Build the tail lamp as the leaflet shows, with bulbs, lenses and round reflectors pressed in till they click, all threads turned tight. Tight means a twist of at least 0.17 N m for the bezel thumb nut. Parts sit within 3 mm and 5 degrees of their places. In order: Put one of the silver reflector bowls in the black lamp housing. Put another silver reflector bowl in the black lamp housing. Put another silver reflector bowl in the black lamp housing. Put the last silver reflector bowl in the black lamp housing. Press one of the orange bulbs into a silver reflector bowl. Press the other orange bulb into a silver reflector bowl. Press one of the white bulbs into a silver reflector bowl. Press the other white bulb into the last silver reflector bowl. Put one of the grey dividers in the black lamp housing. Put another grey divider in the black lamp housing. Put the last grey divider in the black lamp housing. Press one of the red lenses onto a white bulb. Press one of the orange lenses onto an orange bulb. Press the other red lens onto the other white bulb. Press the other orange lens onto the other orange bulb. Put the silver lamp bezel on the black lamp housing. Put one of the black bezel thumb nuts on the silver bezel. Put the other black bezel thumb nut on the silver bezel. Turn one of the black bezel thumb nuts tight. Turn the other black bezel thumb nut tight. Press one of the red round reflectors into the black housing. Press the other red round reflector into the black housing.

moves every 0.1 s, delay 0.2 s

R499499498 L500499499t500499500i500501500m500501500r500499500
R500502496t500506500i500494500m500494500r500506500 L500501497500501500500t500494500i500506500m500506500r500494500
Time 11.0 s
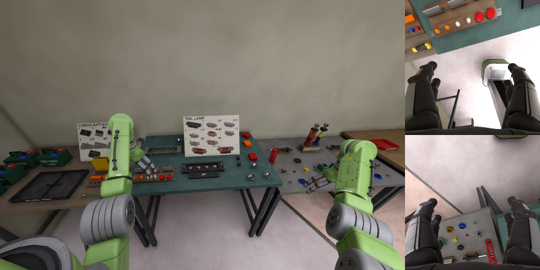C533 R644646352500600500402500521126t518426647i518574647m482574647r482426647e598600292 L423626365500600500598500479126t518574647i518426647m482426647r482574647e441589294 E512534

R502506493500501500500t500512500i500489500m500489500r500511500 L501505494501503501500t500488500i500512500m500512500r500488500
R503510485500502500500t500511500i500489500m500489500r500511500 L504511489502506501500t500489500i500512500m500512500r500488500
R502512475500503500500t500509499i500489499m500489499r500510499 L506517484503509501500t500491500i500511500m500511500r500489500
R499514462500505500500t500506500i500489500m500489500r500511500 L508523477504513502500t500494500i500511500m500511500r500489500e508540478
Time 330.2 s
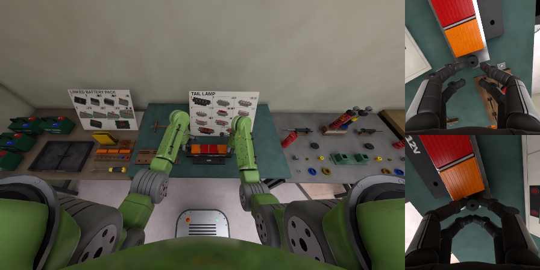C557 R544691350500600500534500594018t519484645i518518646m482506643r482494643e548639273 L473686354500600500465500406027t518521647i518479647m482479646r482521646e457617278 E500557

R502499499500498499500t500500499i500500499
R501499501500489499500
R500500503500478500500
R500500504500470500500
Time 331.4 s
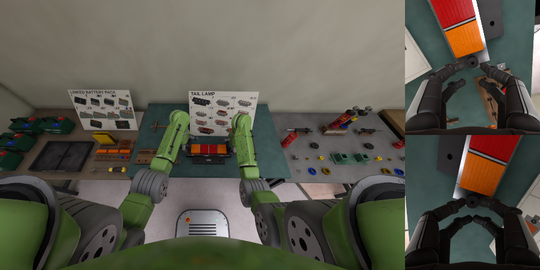C557 R545691353500600500467500594023t518481644i518520645m482507642r482492642e547637277 L472686354499600500465500406027t518521647i518479647m482479646r482521646e457617279 E500557

Rt501502499
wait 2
Rt499495503i500502501m500505505r500496505
Rt499494503
Rt499503500i500490497m500496499r500503499
R500500499500501501500t500525489i500463481m500468480r500531481
R500500498500506501500t500501501i500501501m500501501r500499501
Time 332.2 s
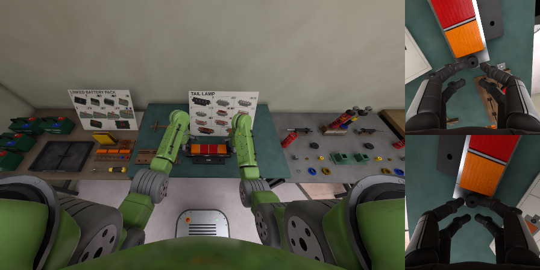C557 R545691353500600500467500595027t519478646i518521646m482511646r482489646e547637277 L472686354499600500465500406027t518521647i518479647m482479646r482521646e457617279 E500557

R501499497500510500500t500507498i500487496m500492497r500508497
R501499497500512500500t500525488i500465480m500470480r500530480
R500500497500513500500t500539474i500448457m500454456r500546457
R500499497500513500500t500540472i500447453m500454453r500546454
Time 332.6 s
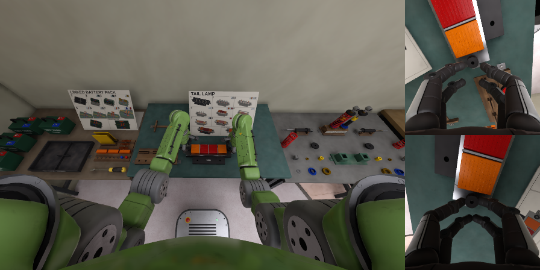C557 R545691353500600500477500597020t518482646i518517646m482506644r482494644e548637276 L472686354500600500465500406027t518521647i518479647m482479646r482521646e457617278 E500557

R500499497500512500500t500540472i500447453m500453453r500546454
R500499497500513500500r500546455
R500499497500513500500t502539473
R500499497500513500500m500454454
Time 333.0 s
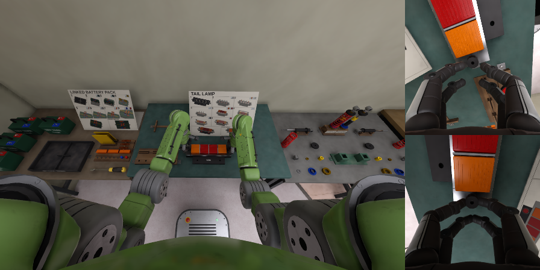C557 R545691352499600500496500600017t517483644i518516645m482504643r482495643e548638275 L472686354499600500465500406027t518521647i518479647m482479646r482521646e457617279 E500557

R500499497500514500500
R500499497500514500500
R500499497500513500500
R500499498500509500500
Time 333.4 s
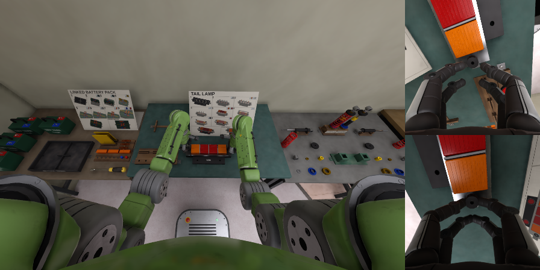C557 R545692351499600500514500599017t517483644i518516645m482504643r482495643e548638275 L472686354499600500465500406027t518521647i518479647m482479646r482521646e457617279 E500557

hold
hold
hold
hold
